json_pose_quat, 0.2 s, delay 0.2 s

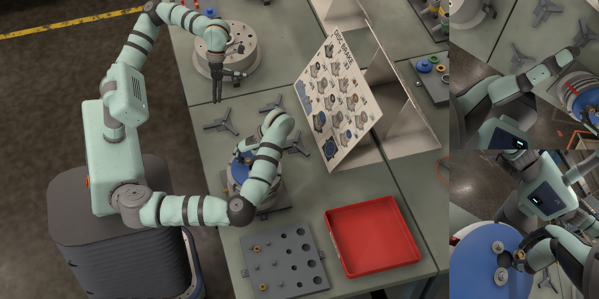R 456 -110 1030, 0 0 -100, -95 32 0, 25, tips 13 21 104, 17 58 105, 3 58 105. L 419 112 1112, -21 -89 -41, 9 -44 89, 71, tips 101 -4 42, 19 -89 104, 4 -85 108. Base. Camera 246 -1159 2545, 8 59 -80, 97 -23 -7
{"right": {"position": [0.456, -0.110, 1.030], "rotation": [0.000, 0.582, -0.813, -0.002], "gripper": 0.025, "thumb": [0.013, 0.021, 0.104], "index": [0.017, 0.058, 0.105], "middle": [0.003, 0.058, 0.105]}, "left": {"position": [0.419, 0.112, 1.112], "rotation": [0.529, 0.841, -0.018, -0.112], "gripper": 0.071, "thumb": [0.101, -0.004, 0.042], "index": [0.019, -0.089, 0.104], "middle": [0.004, -0.085, 0.108]}, "base": [0.000, 0.000, 0.000]}

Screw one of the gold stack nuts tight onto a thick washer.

{"right": {"position": [0.459, -0.109, 1.031], "rotation": [0.000, 0.873, -0.488, 0.000], "thumb": [0.012, 0.020, 0.104], "index": [0.017, 0.059, 0.105]}, "left": {"index": [0.019, -0.090, 0.104], "middle": [0.004, -0.086, 0.107]}}
